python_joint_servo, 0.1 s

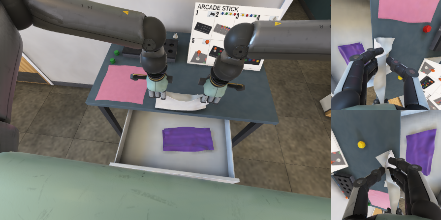R joints 99 30 -108 114 -72 -15 -7, 525 -114 943, 29 0 -96, -96 0 -29, 0, tips 0 -10 145, 23 14 147, 0 7 145, -23 15 147. L joints 99 25 -109 112 -72 -13 -5, 521 88 940, 27 0 -96, 96 -1 27, 0, tips 0 9 144, 23 -14 147, 0 -8 146, -23 -14 146. Torso joints 767. Base. Head 8 60. Camera 122 9 1476, 49 7 -87, 14 -99 0
right.servo_j([1.726, 0.518, -1.888, 1.981, -1.256, -0.262, -0.127])
right.gripper.move(0.000)
right.move_thumb(0.000, -0.010, 0.145)
right.move_index(0.023, 0.014, 0.147)
right.move_middle(0.000, 0.007, 0.145)
right.move_ring(-0.023, 0.015, 0.147)
left.servo_j([1.736, 0.436, -1.903, 1.951, -1.249, -0.234, -0.087])
left.gripper.move(0.000)
left.move_thumb(0.000, 0.009, 0.144)
left.move_index(0.023, -0.014, 0.147)
left.move_middle(0.000, -0.008, 0.146)
left.move_ring(-0.023, -0.014, 0.146)
torso.move(0.767)
base.move(0.000, 0.000, 0.000)
head.move(0.139, 1.045)

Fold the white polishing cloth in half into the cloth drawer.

right.servo_j([1.791, 0.507, -1.918, 1.957, -1.237, -0.151, -0.139])
right.move_thumb(0.000, -0.007, 0.144)
right.move_middle(0.000, 0.004, 0.144)
left.servo_j([1.794, 0.422, -1.926, 1.928, -1.236, -0.131, -0.096])
left.move_thumb(0.000, 0.007, 0.144)
left.move_index(0.023, -0.014, 0.146)
left.move_middle(0.000, -0.005, 0.145)
head.move(0.137, 1.042)
